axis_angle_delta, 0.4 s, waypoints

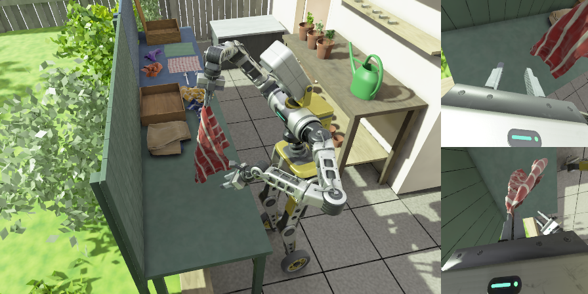R 452 -54 1364, 22 3 -97, -94 27 -20, 2. L 456 154 1080, 51 -54 -67, -69 -72 5, 45. Base. Camera 778 1028 2112, -25 -71 -66, -94 35 -3

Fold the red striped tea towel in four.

right position: 1.8 0.3 -0.2; rotation: 0.24 0.04 -0.97 2.8; gripper: 0.0
left position: -2.1 -1.5 -2.2; rotation: -0.44 -0.79 0.42 5.3
base: 0.0 0.0 0.0
